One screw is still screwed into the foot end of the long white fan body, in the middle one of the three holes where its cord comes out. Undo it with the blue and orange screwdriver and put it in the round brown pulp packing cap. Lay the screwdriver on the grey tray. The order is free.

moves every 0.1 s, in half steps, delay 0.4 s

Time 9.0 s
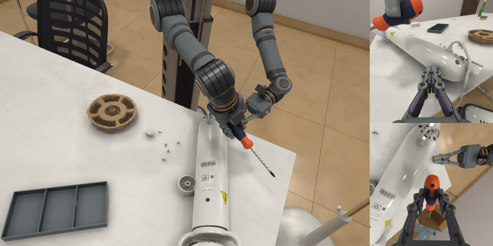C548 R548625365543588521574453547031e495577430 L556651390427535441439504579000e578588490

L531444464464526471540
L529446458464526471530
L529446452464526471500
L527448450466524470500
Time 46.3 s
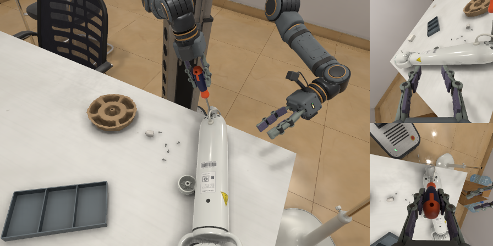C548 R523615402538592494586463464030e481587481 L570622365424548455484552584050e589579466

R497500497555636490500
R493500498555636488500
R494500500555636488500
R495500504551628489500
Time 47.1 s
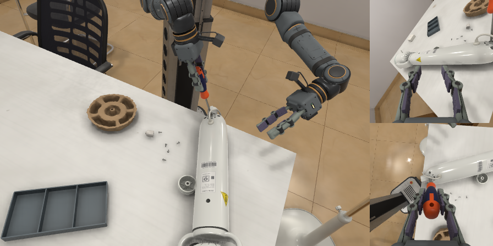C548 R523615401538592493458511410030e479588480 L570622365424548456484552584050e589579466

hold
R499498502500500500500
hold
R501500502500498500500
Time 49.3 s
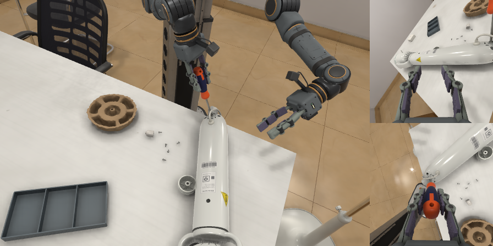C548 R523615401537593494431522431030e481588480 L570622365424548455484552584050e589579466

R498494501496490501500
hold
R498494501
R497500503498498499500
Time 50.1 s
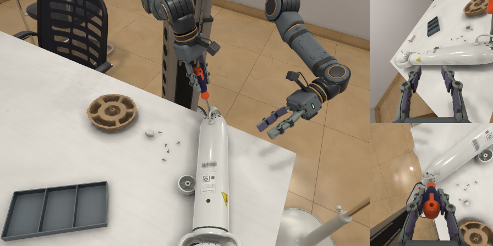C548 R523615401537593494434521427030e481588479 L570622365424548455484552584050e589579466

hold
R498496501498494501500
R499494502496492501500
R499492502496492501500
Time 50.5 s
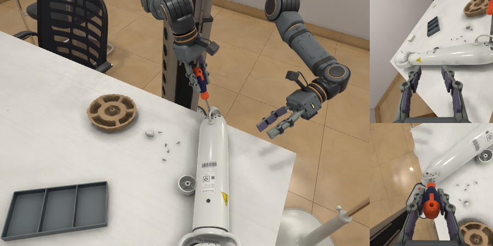C548 R523615401538592493435521427030e480588480 L570622365424548455484552584050e589579466

hold
R503498503
R502504501
hold
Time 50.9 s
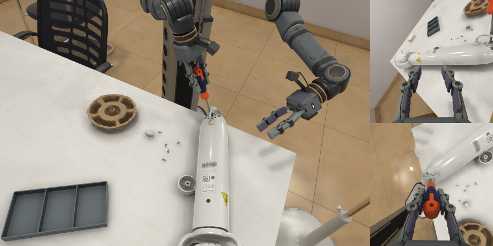C548 R523615401538592493437520425030e480588480 L570622364424548455484552584050e589579466

hold
R501500502
hold
hold
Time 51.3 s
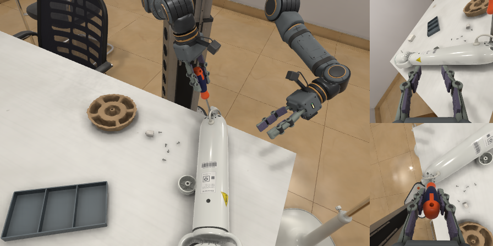C548 R523615401537592493438519424030e481588480 L570622365424548455484552584050e589579466

hold
R498496501498492501500
R494494500496486499500
R495494504494486500500
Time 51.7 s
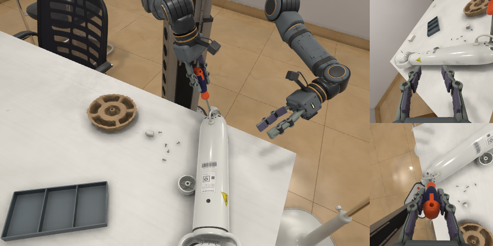C548 R523615401537592493438519424030e481588480 L570622365424548455484552584050e589579466

R495496506
R498502507
R501504504
R501504504
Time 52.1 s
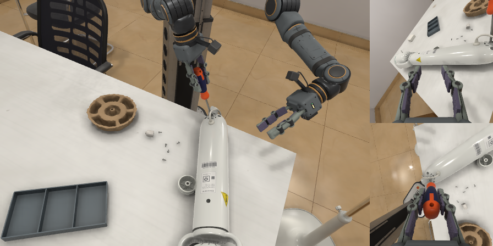C548 R523615401538592493441518421030e480588479 L570622365424548455484552584050e589579466

hold
hold
R501496502499496502500
R498492501499492502500
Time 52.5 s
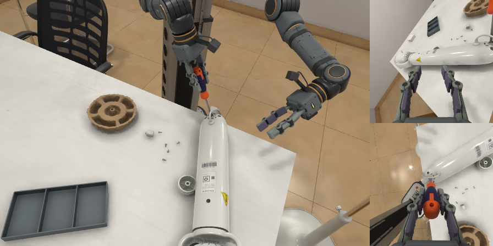C548 R523615402538592493443517420030e479588480 L570622365424548455484552584050e589579466

R498492501499492502500
R498494501499494502500
R500500500
R502504501
hold
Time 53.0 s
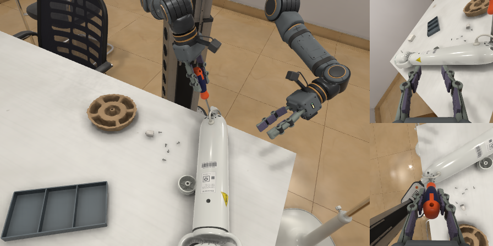C548 R523615402538592493444517419030e480588480 L570622365424548455484552584050e589579466

R501502502
hold
hold
R498498501498494501500
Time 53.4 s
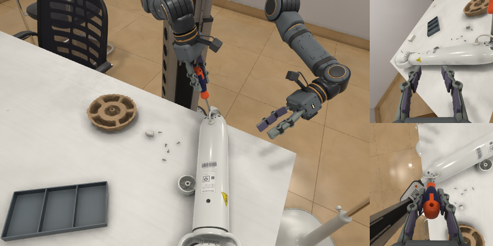C548 R523615401537593493446516417030e481588480 L570622365424548455484552584050e589579466

R496494501496490501500
R499492504494490502500
R501492502496494501500
R503498503
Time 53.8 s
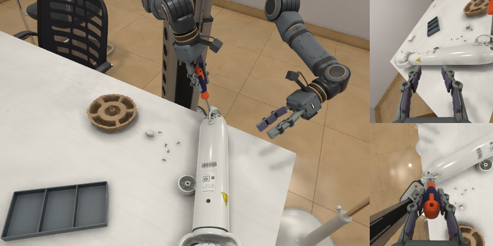C548 R523615402537593493446516417030e481588480 L570622365424548455484552584050e589579466

R504504501
hold
hold
hold
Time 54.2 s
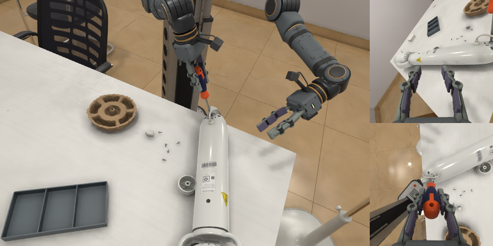C548 R523615402537593493450514415030e481587480 L570622364424548456484552584050e589579466

R498496501498494501500
R498494501496488501500
R499492502494488502500
R501494504
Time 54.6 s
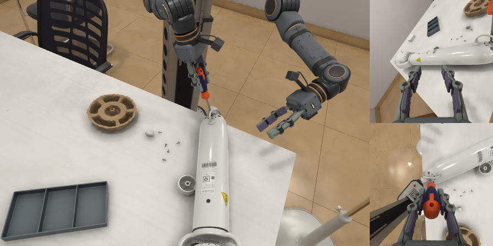C548 R523615402537593493450514414030e482587480 L570622365424548455484552584050e589579466

R502498506
R503504503
hold
hold
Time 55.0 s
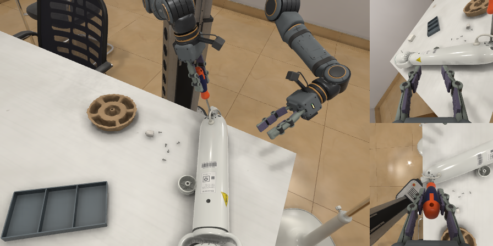C548 R523615401537593493455511412030e482588480 L570622364424548455484552584050e589579466

hold
R496498499498492499500
R495494504494486500500
R497494503494486502500
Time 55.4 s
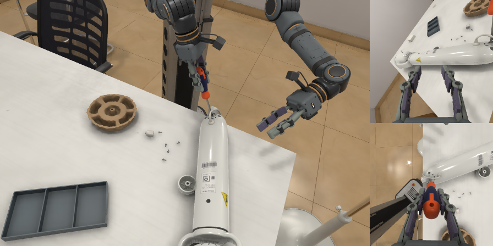C548 R524615402537593493455511411030e483587481 L570622365424548455484552584050e589579466

R497494505
R501500504
R501504504
hold
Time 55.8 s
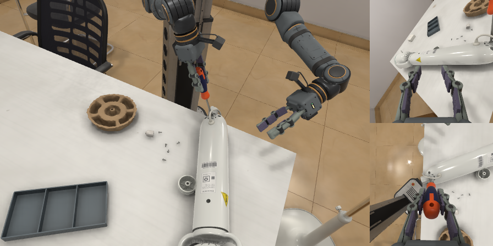C548 R523615401537592493459510409030e481588480 L570622365424548456484552584050e589579466

R501502502
hold
hold
R499498502
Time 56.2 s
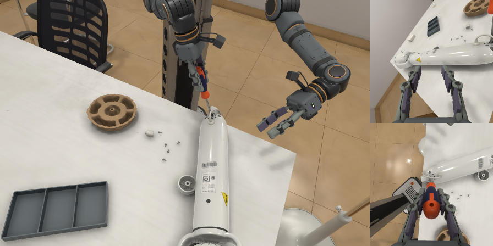C548 R523615402537593493461509408030e482587481 L570622365424548455484552584050e589579466

R496494501500498500500
R497494503496492499500
R496494499493484498500
hold
R500498500496490499500
hold
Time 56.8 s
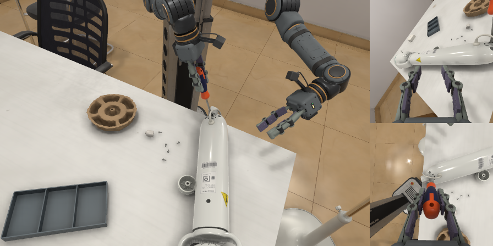C548 R523615402537593493461509408030e482587481 L570622365424548455484552584050e589579466

R502498501
hold
hold
R502500499498494501500
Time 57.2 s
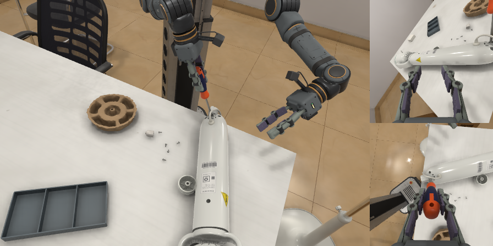C548 R523615401538592493468506406030e479588480 L570622365424548455484552584050e589579466

R500504500496488499500
R500506500
hold
R501500504498498501500
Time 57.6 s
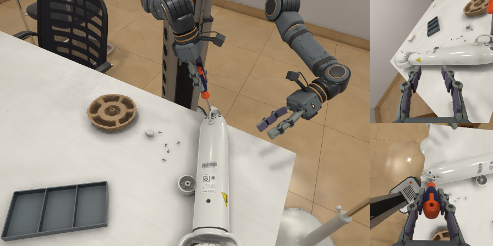C548 R523615401538592493469506405030e480588480 L570622365424548455484552584050e589579466

hold
hold
R501498502
hold
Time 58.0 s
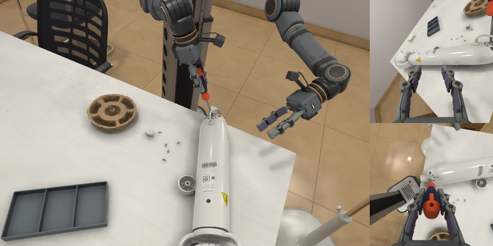C548 R523616401539592493473504404030e479588479 L570622365424548455484552584050e589579466

R498500501492478500500
R497502505474440504500
R499502504459402508500
R499502504449380511500
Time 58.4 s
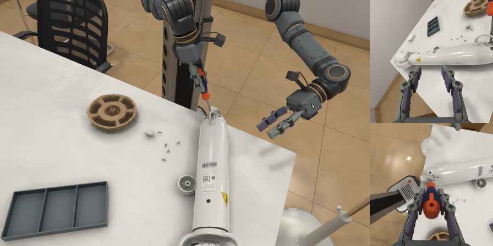C548 R523616401538592493474503404030e481588480 L570622365424548455484552584050e589579466

R499502502447372512500
R497502503447372512500
R497502503447370512500
R497502505445370512500
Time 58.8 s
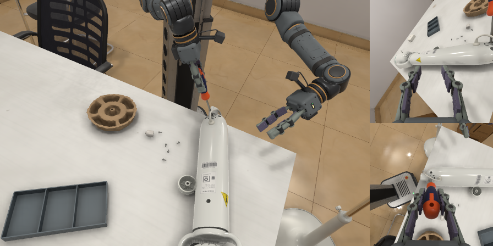C548 R523616402539592493498493400030e479587481 L570622365424548455484552584050e589579466

R497504505445370512500
R498504507445372512500
R498502507446372514500
R497502503448372514500
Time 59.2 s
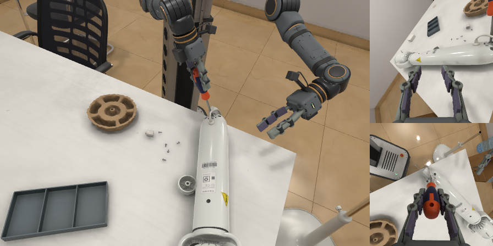C548 R523616402539592493563467430030e479588480 L570622365424548455484552584050e589579466

R496502501448370514500
R496504501448370514500
R493504504445370512500
R495504504445370512500
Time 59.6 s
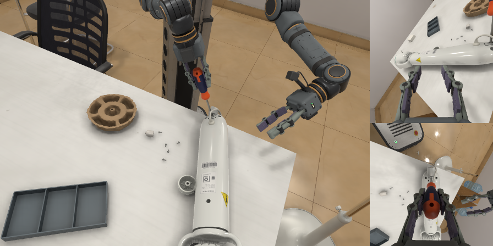C548 R523616402539592492592460501030e479587482 L570622365424548455484552584050e589579466

R494504502445370512500
R496502501446370514500
R495502497448370514500
R496502501446372514500
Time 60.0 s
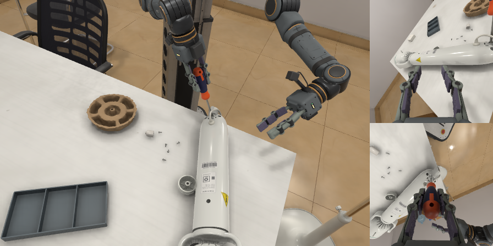C548 R523616402539592493566477571030e478587481 L570622365424548455484552584050e589579466

R498502501446372514500
R496504501445372512500
R498502499446370514500
R499502496448370514500
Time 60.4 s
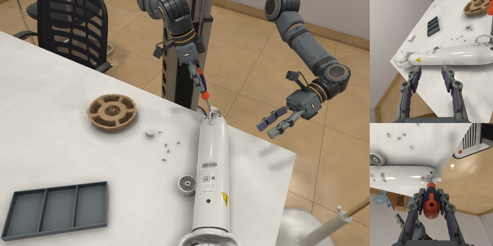C548 R522616402540591493501508600030e477587481 L570622365424548455484552584050e589579466

R499500498446370514500
R500500500446370514500
R500502500455392511500
R499502502471432509500
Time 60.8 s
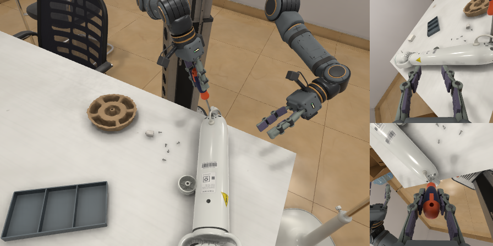C548 R522616402540591492436534569030e476588480 L570622365424548455484552584050e589579466

R496502501487468504500
hold
hold
hold
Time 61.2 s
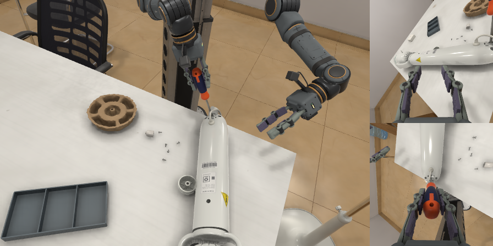C548 R523616401539592493408539499030e477588480 L570622365424548455484552584050e589579466

R501498502
R502496501
R501492502
R498490501504508501500
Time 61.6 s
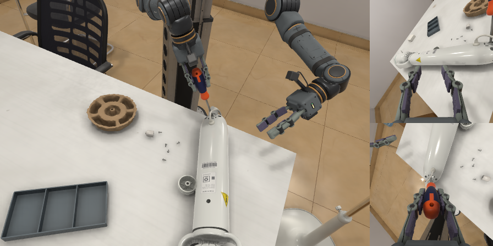C548 R522616401540592493409538484030e476588480 L570622365424548455484552584050e589579466

R497490503518544497500
R497494503536584494500
R499496504548616492500
R498498507553630490500
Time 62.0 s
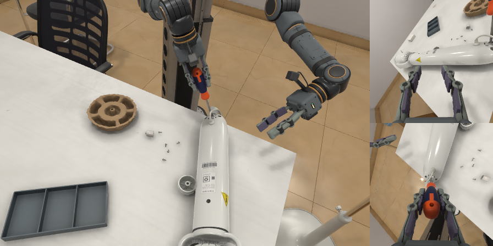C548 R523616401539592493409537484030e478588480 L570622365424548455484552584050e589579466

R497500505555634490500
R498500507555634490500
R500498506555634490500
R502498506555634490500
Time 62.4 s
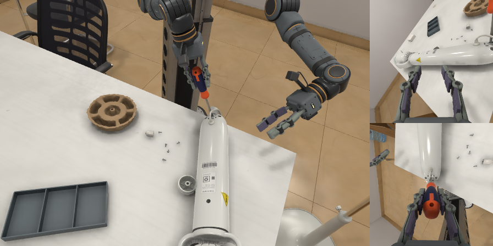C548 R522615401538592493411539522030e478588479 L570622365424548456484552584050e589579466

R502498506555634490500
R501498502557634489500
R501498504557636489500
R501496502557636489500
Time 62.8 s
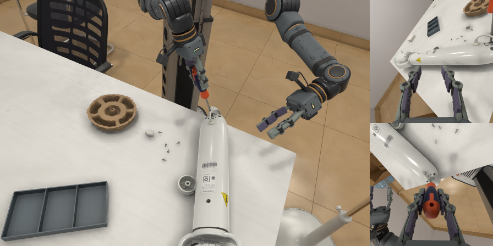C548 R522615402538592493455525586030e478588480 L570622365424548456484552584050e589579466

R504496505555636490500
R503496503555634490500
R503496503555634490500
R502496501555634490500
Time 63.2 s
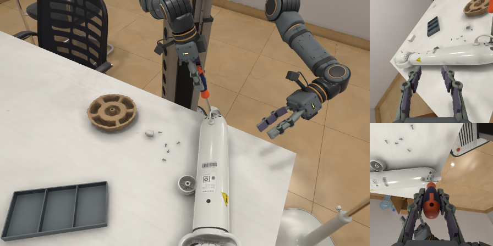C548 R522615402538592493529495596030e479588480 L570622365424548455484552584050e589579466

R502496501555636490500
R504496501555636490500
R504496499555636490500
R501498498555634490500
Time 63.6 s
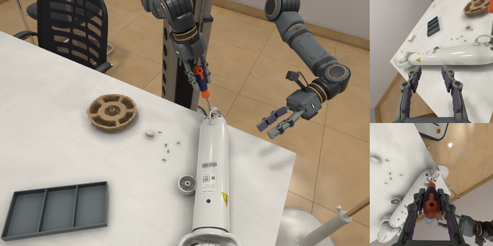C548 R523615403538592493584468544030e480587481 L570622365424548455484552584050e589579466

R499498498555634490500
R498498501555636488500
R498498501555636488500
R496498501555636488500
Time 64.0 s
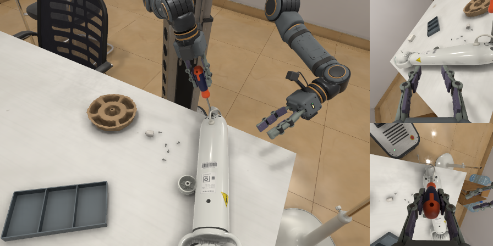C548 R524614402538592493585462464030e482587481 L570622365424548455484552584050e589579466

R496498495557634489500
R497498497557634489500
R497500497557636489500
R496500499553628490500
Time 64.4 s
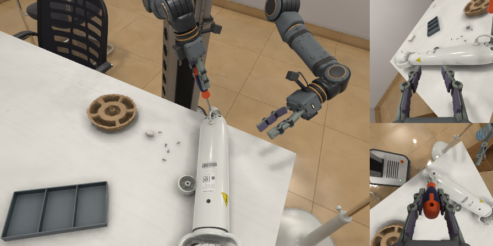C548 R523614402538592493532480407030e482587481 L570622365424548456484552584050e589579466

R497500503538594493500
hold
hold
R499498502502504499500
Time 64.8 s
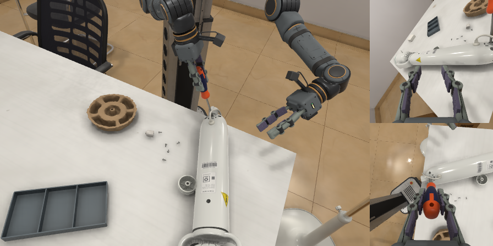C548 R523614401539592493458511410030e479588479 L570622365424548455484552584050e589579466

hold
hold
hold
R502500501498496501500
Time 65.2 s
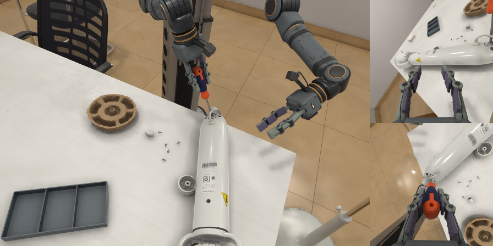C548 R523615401539592493427526437030e479588479 L570622365424548455484552584050e589579466

R505504503496492501500
hold
hold
hold
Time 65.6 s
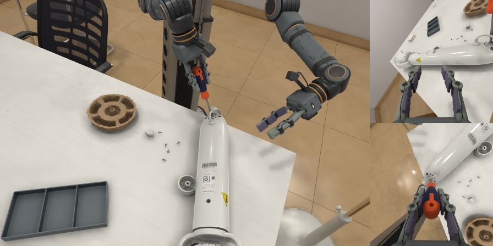C548 R523615401539592493427526437030e478588479 L570622365424548456484552584050e589579466

hold
R499500502490478501500
R497502503474438504500
R499502502459398508500
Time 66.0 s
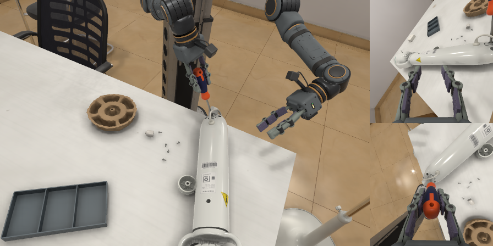C548 R523615401538592493429525434030e480588480 L570622365424548455484552584050e589579466

R499502502449376511500
R499502502445368512500
R497502505443366513500
R497502505443366513500
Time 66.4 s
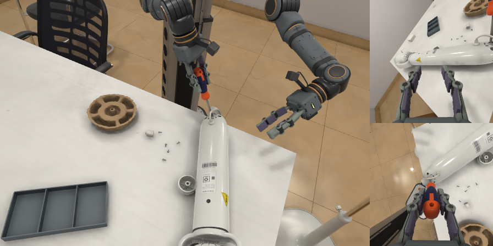C548 R523616401539592493441519421030e479588480 L570622365424548455484552584050e589579466

R497502503443366513500
R497502503443366513500
R497502503443366513500
R501502502444366515500
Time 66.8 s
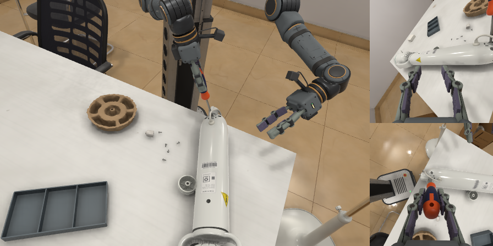C548 R523615402539592493510488401030e479588480 L570622365424548455484552584050e589579466

R501502502444366515500
R501500502444366515500
R499502502443366513500
R496504501445366510500
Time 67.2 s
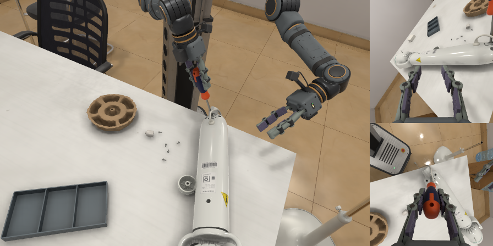C548 R523616402540591493573464443030e478588480 L570622365424548455484552584050e589579466

R496502501445366510500
R495502504443366511500
R499502502443366513500
R499502502443366513500
